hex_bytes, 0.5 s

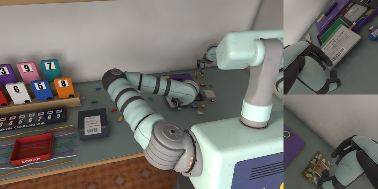R 368 654 1035, 0 100 0, -10 0 100, 18, tips 14 18 91, 14 61 91, 5 36 62. L 177 652 699, 0 100 0, 23 0 -97, 4, tips 14 -27 90, 15 -52 92, 5 -36 62. Base. Camera 683, 1 63 77, 100 -1 0

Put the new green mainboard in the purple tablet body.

8168007FC7FF7FF800C4D8008008008008008008008008007EA8018037FF800800F358008008008008008008008008007F8C2480E
